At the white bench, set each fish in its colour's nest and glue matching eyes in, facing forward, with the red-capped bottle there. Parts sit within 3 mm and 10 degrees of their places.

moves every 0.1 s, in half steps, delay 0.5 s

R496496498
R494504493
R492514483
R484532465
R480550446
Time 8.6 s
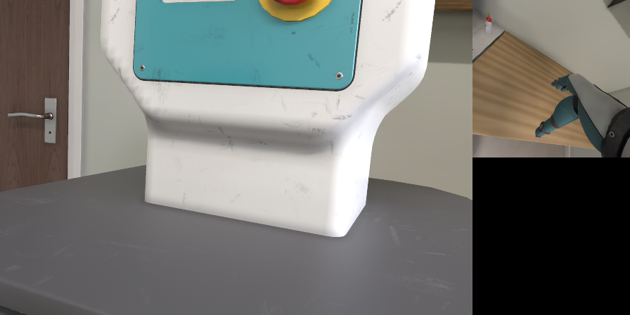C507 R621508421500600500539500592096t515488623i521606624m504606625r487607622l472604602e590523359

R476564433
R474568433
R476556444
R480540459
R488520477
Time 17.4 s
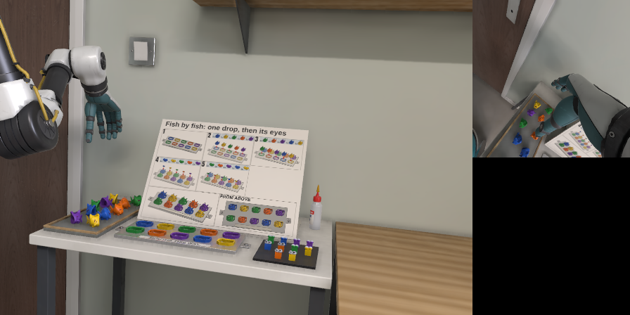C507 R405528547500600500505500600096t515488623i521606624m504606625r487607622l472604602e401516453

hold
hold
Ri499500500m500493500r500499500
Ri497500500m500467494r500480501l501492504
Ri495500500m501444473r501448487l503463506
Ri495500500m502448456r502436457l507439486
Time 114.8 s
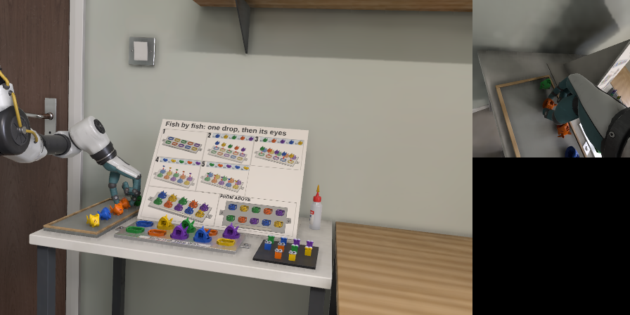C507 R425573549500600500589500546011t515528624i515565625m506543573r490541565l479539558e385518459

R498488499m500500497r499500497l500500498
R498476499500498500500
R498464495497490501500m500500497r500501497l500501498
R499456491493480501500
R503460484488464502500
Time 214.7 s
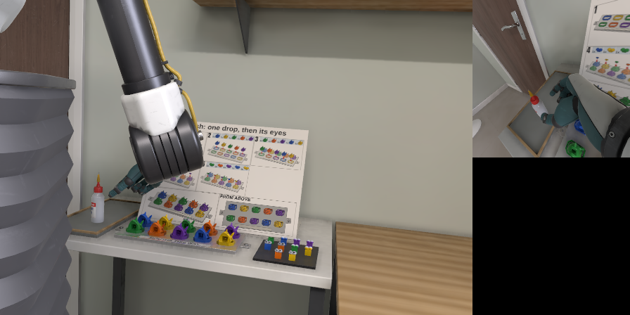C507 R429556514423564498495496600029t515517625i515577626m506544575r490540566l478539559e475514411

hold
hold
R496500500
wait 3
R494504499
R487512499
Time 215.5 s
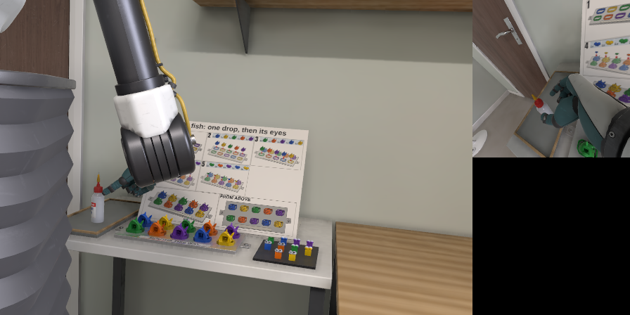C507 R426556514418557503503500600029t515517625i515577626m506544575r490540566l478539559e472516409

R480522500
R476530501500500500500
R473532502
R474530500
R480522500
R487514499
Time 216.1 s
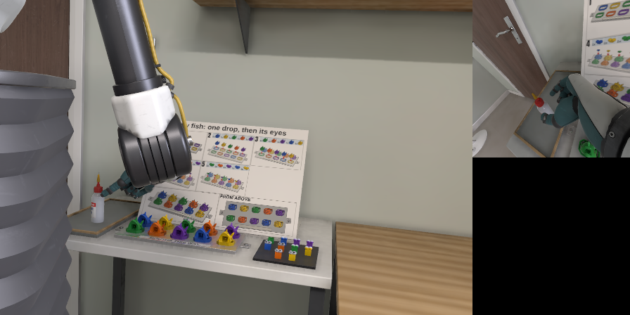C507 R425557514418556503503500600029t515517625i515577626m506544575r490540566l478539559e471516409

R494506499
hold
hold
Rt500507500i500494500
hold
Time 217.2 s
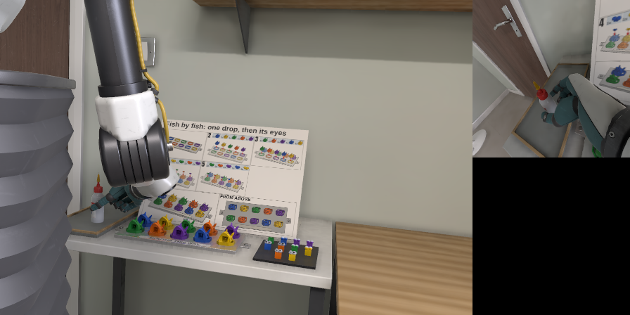C507 R418566514417556503503500600025t515520625i515574626m507544575r490540566l478539559e463518411

Rt501511497i501489497m500500497r500500497l501500497
hold
Ri501491498m500500497r500500497
Rm500500497r500500497l500500498
Rm500500497l500500498
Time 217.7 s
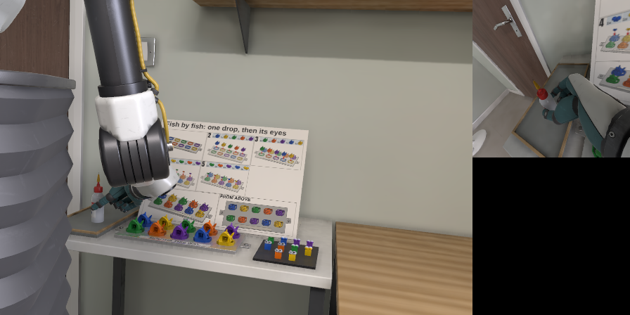C507 R418566514417556503503500600015t515526625i515568626m507544575r490540566l478539559e463518411

Rm500500497r500500497l500501498
hold
Rm500500497r500500497l500501498
R498492499
R498484499
R499476497494502504500m500500497r499501499l500501498
R501468498485502509500
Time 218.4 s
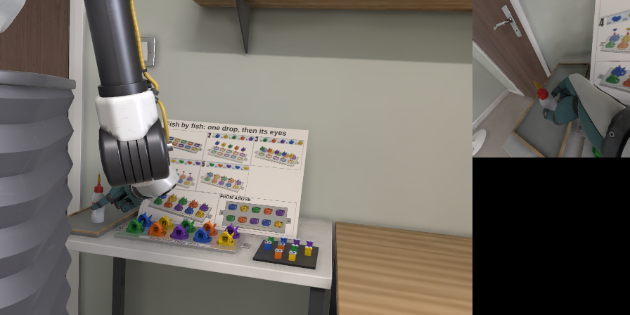C507 R418566514417556503503500600014t515527624i515567625m507544568r491540560l479540554e463518411

R503466499473504517500
R505472498463506526500m500501498r500502499
R506480496454508531500
R507484494447508532500
R508486492446508529500
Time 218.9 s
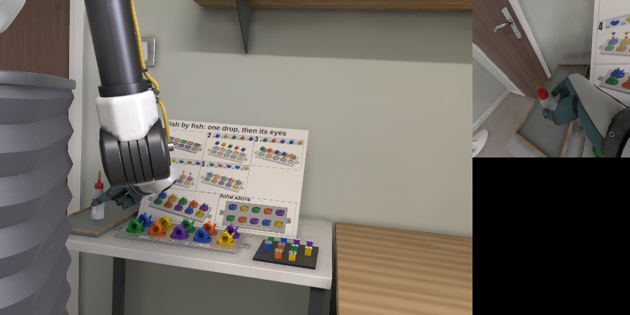C507 R419563514416555502504503600014t515527624i515567625m507544565r490540557l478541552e464518411

R508488491447510527500
R508488491445510527500
R508488491444510524500
R509488489442510523500
R507490488443510521500
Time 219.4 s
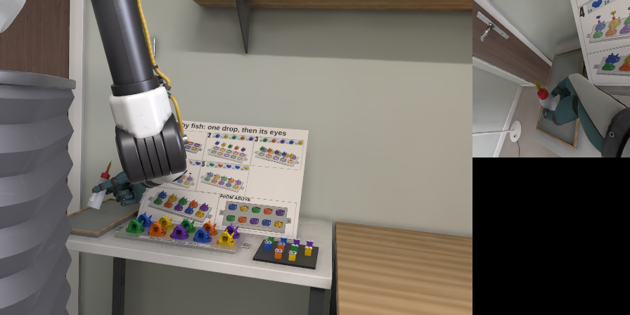C507 R420557513406532491505540592014t515527624i515567625m507545562r490542556l478542551e469516414

R507490488444510520500
R507490488442510519500
R508492486442510519500
R508492486443510517500
R508492486444508515500
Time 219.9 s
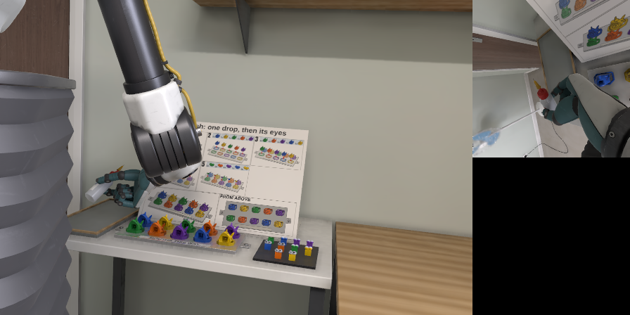C507 R422554510401505491499579561014t515527624i515567625m507545562r490542556l478542551e474514418

R506494485442508514500
R506496485442510514500
R506498485442510514500
R506498485440510514500
R506498485441510512500
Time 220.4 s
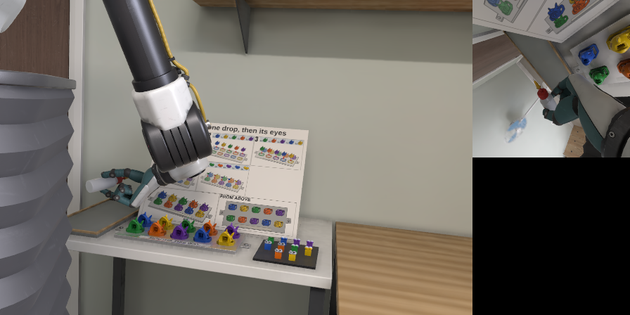C507 R425551508401487502488598516014t515527624i515567625m507545562r490542556l478542551e477511422

R506500485441510512500
R507504488441510510500
R512508492449508509500
R514510497460506507500
R515512500474504504500
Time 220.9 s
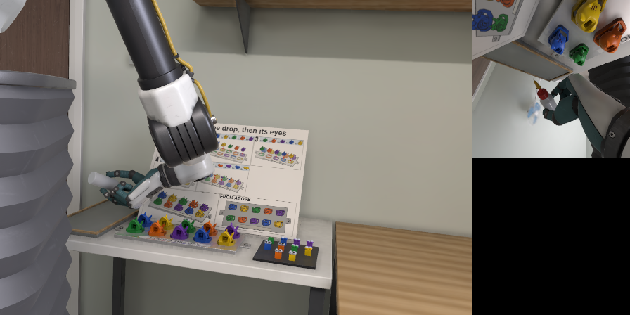C507 R426551505404480518476593472014t515527624i515567625m507545562r490542556l478542551e479510425

R514512504488502502500
R509508504
hold
R498498499
hold
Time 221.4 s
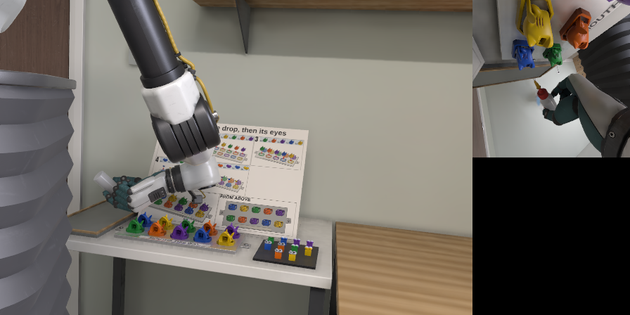C507 R430553503408485535464566434014t515527624i515567625m507545562r490542556l478542551e480508428

hold
R502500501t500510498i502490498r500501499
R505504504
R507506505
R507506503
R506504502
R502502501
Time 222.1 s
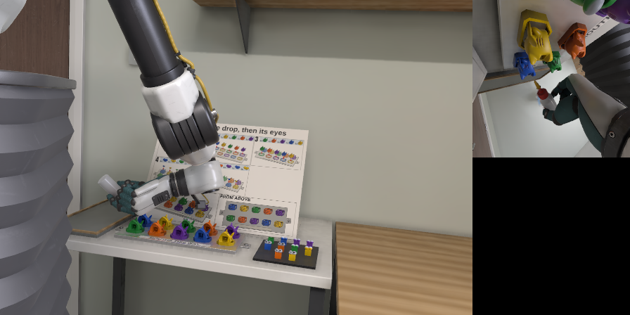C507 R432555504408486536464564432014t515527624i515567625m507545562r490542556l478542551e479507431

hold
hold
hold
R495492496
R489486495503500499500
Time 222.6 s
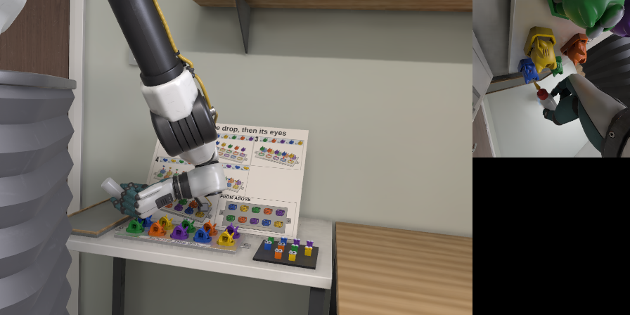C507 R434557505408486536464564432014t514527624i516567626m507545562r490543556l478542551e478506434

R483480495512498498500
R481478494523494497500
R483480499540492493500
R487484505552490490500
R489486511557488487500
R491488511557488487500
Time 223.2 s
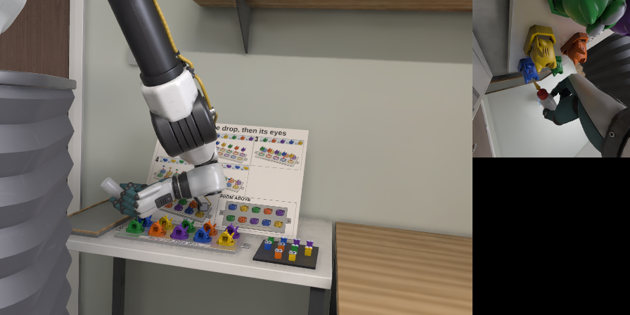C507 R433557505408486536464565433014t514527624i516567626m507545562r490543556l478542551e478507433

R491490511557488487500
R491494511558488486500
R488494512558490486500
R488496512560490486500t502509498i501490497
R486496512560490486500
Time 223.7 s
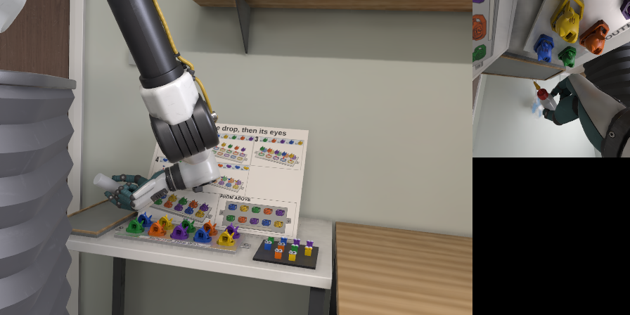C507 R430553505405482525472584453014t514527624i516567626m507545562r490543556l478542551e479509428

R487498510559490484500
R487500510558490481500
R487500510558490481500
R487500510558488481500
R486502507558488481500
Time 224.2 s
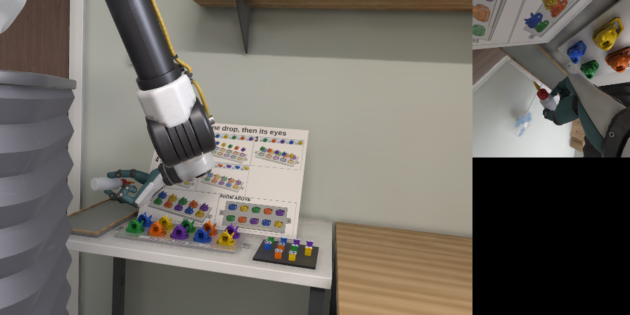C507 R427552508401486504486599505014t514527624i516567626m507545562r490543556l478542551e478510425

R486502507557490479500
R486502507557490479500
R486502507556490476500
R486502507554490475500
R485502505555490473500
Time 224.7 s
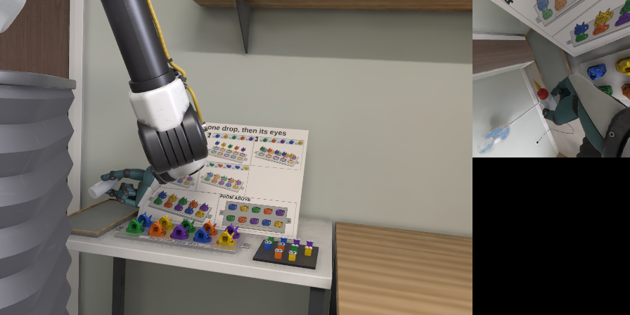C507 R424553510400503491498585553014t515527625i515567625m507545562r490543556l478542551e475512421

R488506503555490473500
R486508503554492471500
R488510502549494471500
R489518500538496477500
R494526499527496483500
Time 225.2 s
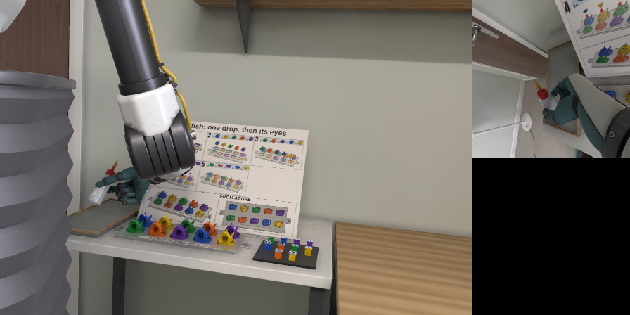C507 R422555512404526489504553585014t515527625i515567625m507545562r490543556l478542551e471515416

R496528500513498490500
R498522499
hold
R498502499500500500500
hold
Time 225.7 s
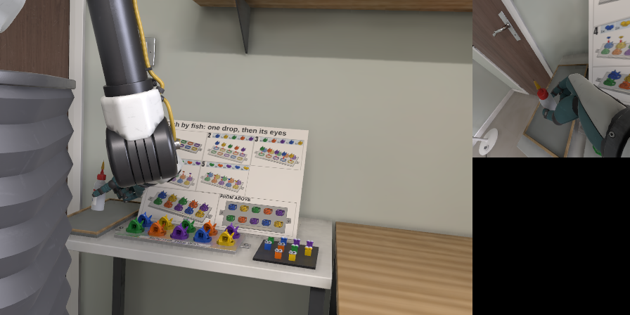C507 R419559514415553500504507600014t515527625i515567625m507545562r490543556l478542551e466517410

hold
hold
R498498499
R498502499
R498504499
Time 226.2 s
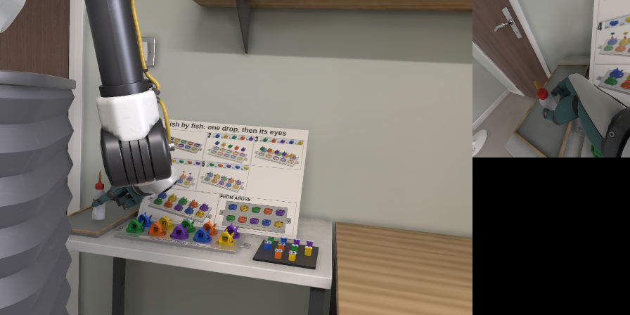C507 R419564514417556503504501600014t515527625i515567625m507545562r490543556l478542551e464517411

R498506499
R498506499
R498504499t500507498i501493498
Rt500502500i500498500
Rt500499500i500501500
Rt500497500i500503500
Rt500495500i500505500
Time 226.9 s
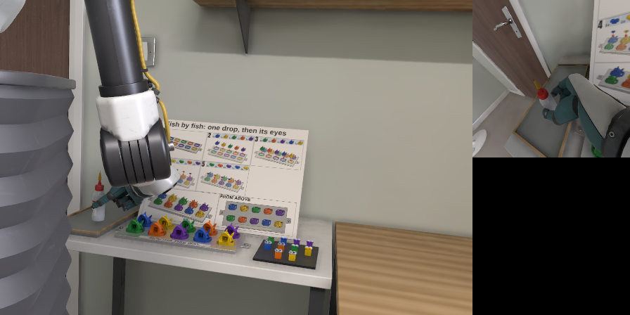C507 R419565514417556503504500600014t515527625i515567625m507545562r490543556l478542551e464517411

Rt500489500i500510500m500499505r500498504l500498504
Rt500492500i500507500m500498507l500499503
Rt500495500m500498508r500498507l501498506
Rm499499507
Rr500500504l500500503
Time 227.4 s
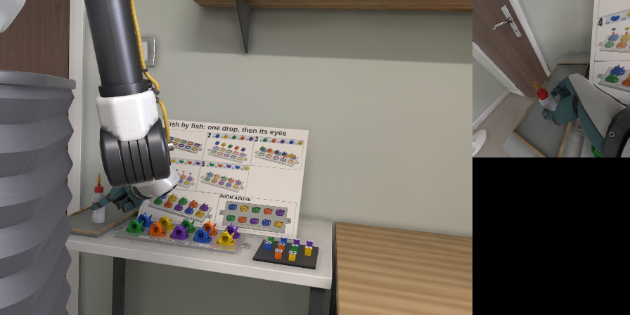C507 R419566514417556503504501600016t515526625i515568626m507545562r490543556l478542551e464517411

Rm500501503r500500502l500500502
Rt500501500r500500502l500500502
Rr500500502
Rm500500501
hold
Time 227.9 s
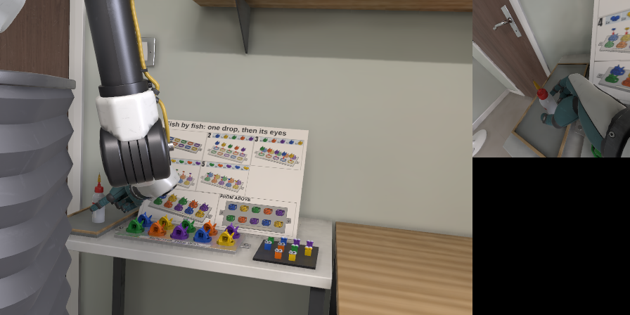C507 R419566514417556503504501600029t515516625i515577625m507543570r490541561l479540556e464517411

hold
R504488500
R512478498
R525464498
R538454499497500497500t500507500i500494500
R555456497489500491500t500513500i500488500
R571466497479502482500i500488500
R588482496472506475500t500505500i500494500
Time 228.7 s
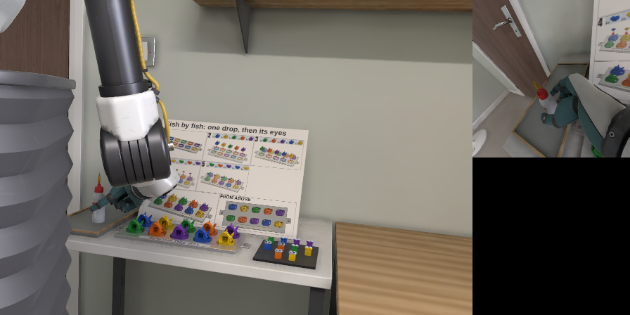C507 R419566514417556503504501600029t515517625i515577625m506544574r490541566l479539559e464517411

R600496495466510468500t501506499i501495499m500500499r500500499
R608506491462516467500t500504500i500496500m499500500r500500501
R606510491462522467500t500503499i500496499r500499500
R609510488465528465500t500501500i500498500
R610510486467534466500t500504499i500497499
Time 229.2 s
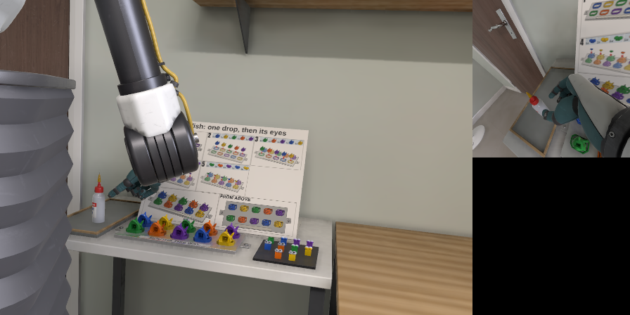C507 R431557513421561499504508600014t515527625i515567626m506544574r490541566l479539559e475515410

R608508485468538467500t500501500i500500501
R607508483473542467500t500503499i500498499m501500499
R606506480475546468500t500498500i500502500m501500500
R604506479477548468500i500501500
R601504478481550468500
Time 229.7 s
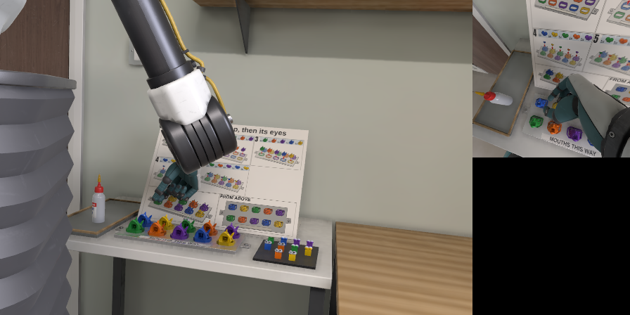C507 R459559511440579488526534590006t515532624i516561625m506544574r490540566l479539559e487509413

R599504477484552467500
R596502473488552467500
R594500473492552468500
R590500471494552467500
R586500471496554468500r500500501
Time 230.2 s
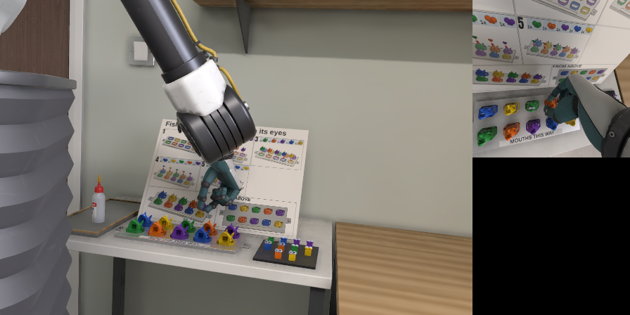C507 R485561507456589487563541567004t515534624i516560624m507544574r490540566l479539559e493505415

R579502473501554468500
R570506473503550468500
R556514476504542471500
R538520481505532478500
R519522491504520486500
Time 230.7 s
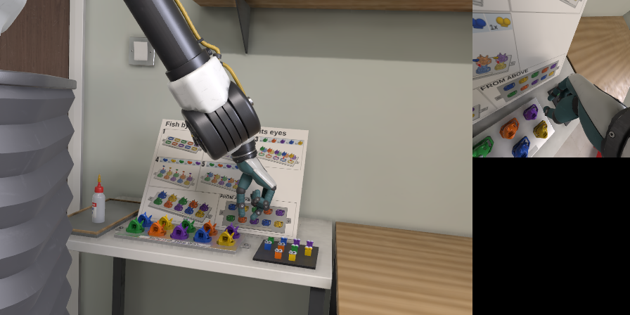C507 R514563500479598492595522522006t515532624i516562625m507544574r490540566l479539559e494504417

R507518494
R501508498
hold
R498498499
hold
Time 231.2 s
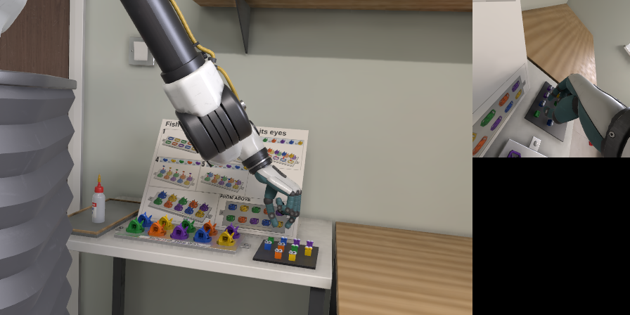C507 R532566495502600498598498482006t515532624i516562625m507544574r490540566l479539559e491505420

hold
R498504499
R498510499
R498514499500502500500
R498510499
R497508501
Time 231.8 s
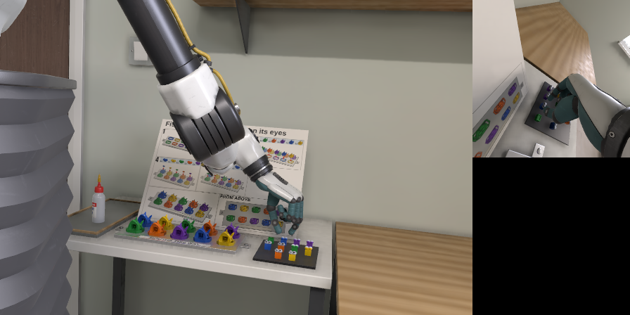C507 R533569494505600499597495478006t515532624i516562625m507544574r490540566l479539559e489506422

R498504499
hold
Rt500502500i500498500m500500499r500501499
R498498499m500500498r500501498l500500499
Rm500500497r500500497l500500498
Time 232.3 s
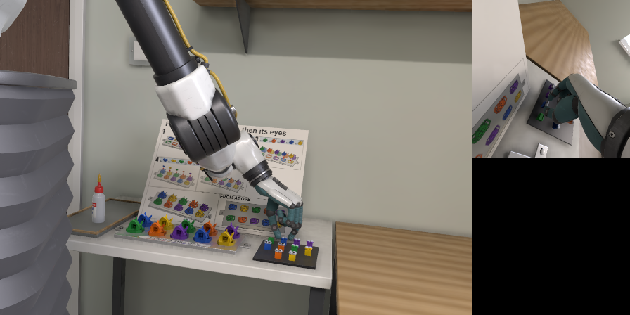C507 R533572494504600499597495478006t515532624i516562625m507544574r490540566l479539559e487506423

Rt500503499i500498499r500500497
hold
Rm500500499l501500499
Rt500502500
hold
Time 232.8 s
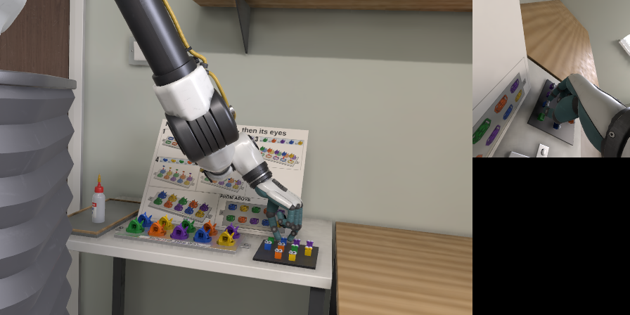C507 R533573494505600499597495477005t515532624i516561625m507544573r490541565l479539559e487507423

hold
R498494499
R498492499
R498486499
R498478499
R498474499
R498476499
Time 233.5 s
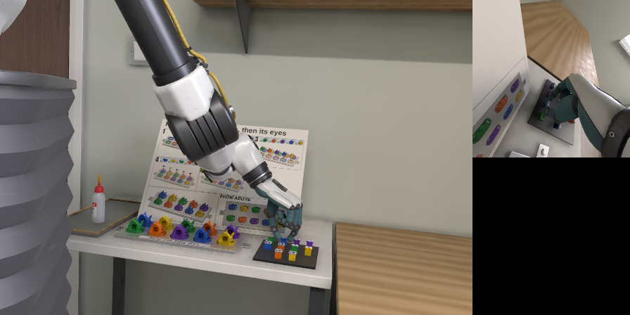C507 R533573494505600499597495478005t515533624i516561625m507544571r490540563l479539557e487507423

R499484497
hold
R498496499
hold
hold
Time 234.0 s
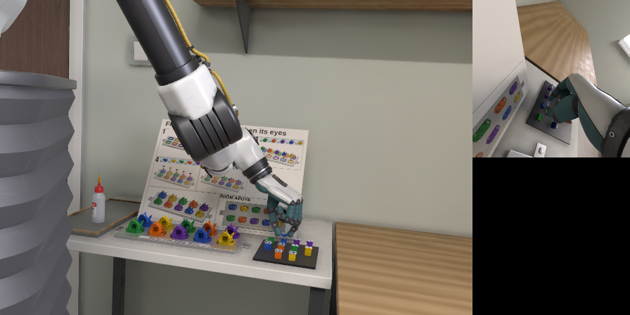C507 R533569494505600499597495478005t515532624i516561625m507544571r490540563l479539557e488506422

hold
R490496502496494505500
R480492507490484509500
R465488511483472515500
R452486516479462519500
R444486520476454525500
R439484520476448527500
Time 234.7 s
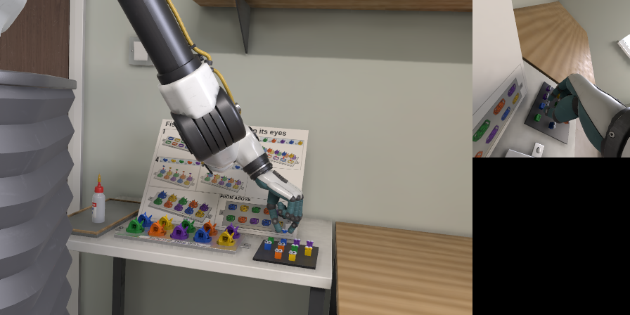C507 R533568494505600499597495478005t515532624i516561625m507544571r490540563l479539557e489506422

R438486517476446525500
R438486517479444524500
R438486517483444525500
R438488517485444526500
R437490517485444524500
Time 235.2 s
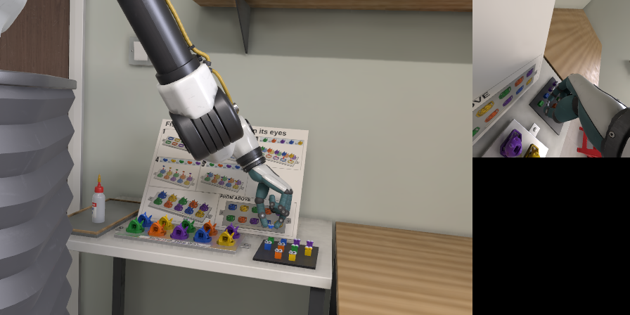C507 R523566497493598484600508503005t515532624i516561625m507544571r490540563l479539557e488506424

R437490515488442523500
R437490515491440522500
R437490515492440523500
R436492512495442522500
R437492510497442523500
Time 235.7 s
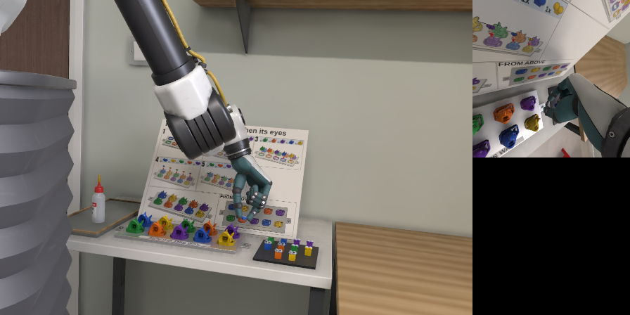C507 R509563500486592463586530542005t515532624i516561625m507544571r490540563l479539557e485506427

R439492511500440522500
R436494512500440522500
R437494510502440520500
R437494510505440519500
R438492508507440518500
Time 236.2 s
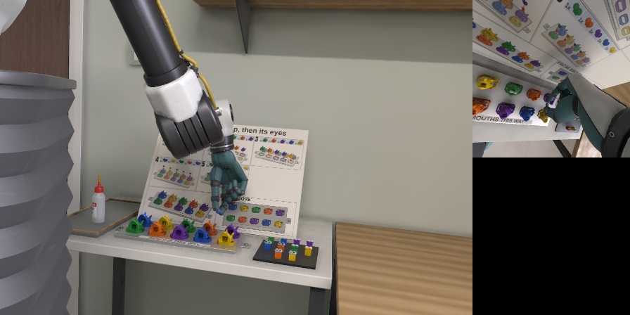C507 R492561504493585447542551575005t515532624i516561625m507544571r490540563l479539557e480507430

R438494508509440519500
R439494507509440519500
R440494507512440518500
R443496506515442517500
R443496506516440518500
